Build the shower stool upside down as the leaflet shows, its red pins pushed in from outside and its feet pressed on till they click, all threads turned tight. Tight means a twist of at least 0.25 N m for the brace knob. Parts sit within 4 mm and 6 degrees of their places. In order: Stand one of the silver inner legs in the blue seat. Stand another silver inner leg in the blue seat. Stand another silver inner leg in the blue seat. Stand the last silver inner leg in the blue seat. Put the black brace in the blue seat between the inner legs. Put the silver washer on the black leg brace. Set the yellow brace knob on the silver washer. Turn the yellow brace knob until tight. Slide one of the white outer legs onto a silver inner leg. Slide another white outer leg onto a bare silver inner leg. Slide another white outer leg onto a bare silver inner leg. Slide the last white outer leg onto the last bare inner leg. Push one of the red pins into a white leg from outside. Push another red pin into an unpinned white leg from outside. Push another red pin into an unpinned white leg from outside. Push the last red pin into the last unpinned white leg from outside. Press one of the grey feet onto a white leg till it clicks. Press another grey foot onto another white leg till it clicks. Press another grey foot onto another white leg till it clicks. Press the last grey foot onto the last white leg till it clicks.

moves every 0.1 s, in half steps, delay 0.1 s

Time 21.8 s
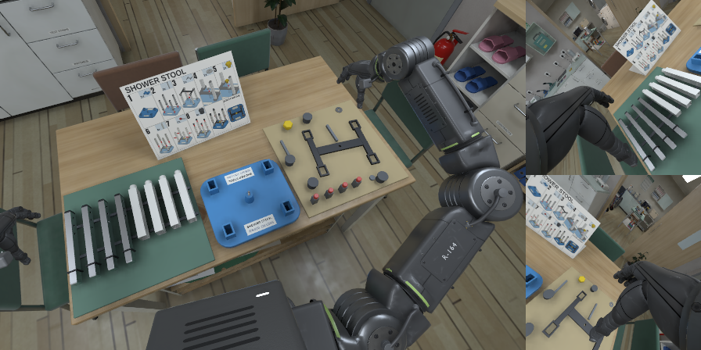C562 R558635389500600500461500592081t513490603i518589604m503590605r489590602l476588586e597613303 L374646293500600500524500403081t513511603i520411604m505410605r491467560l482467555e377602195

Lr500499496
L501498496500504500500l500500497
L501498496502510500500i500501500
L500508492504520499500t500494501i500509501m500506500
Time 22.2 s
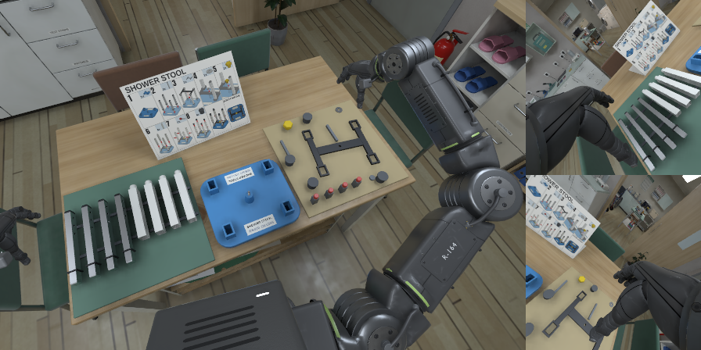C562 R558635389500600500461500592081t513490603i518589604m503590605r489590602l476588586e597613303 L374646292500600500521500402081t513511603i520411604m505410605r491466556l482467550e377603194

L499524487509530498500t500489501i500514501m500512500
L500544484511540497500t500489501i500514501m500512500
L501560480514544495500t500488500i500512500m500512500
L498574481514546495500t500488500i500511500m500512500
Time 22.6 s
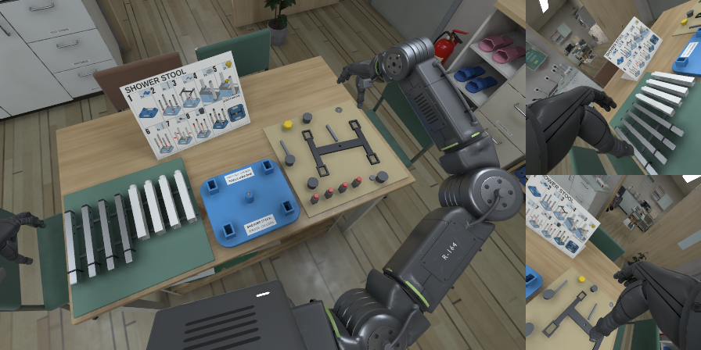C562 R558635389500600500461500592081t513490603i518589604m503590605r489590602l476588586e597613303 L374653290503600506501505400060t513498605i520428606m505424605r491466556l482467550e377608190

L498584483514546495500t500488500i500511500m500512500
L497594485514546495500t500488500i500507500m500512500
L497602489513548497500t500490500i500506500m500505500
L497610497511548497500t500497500m500505500
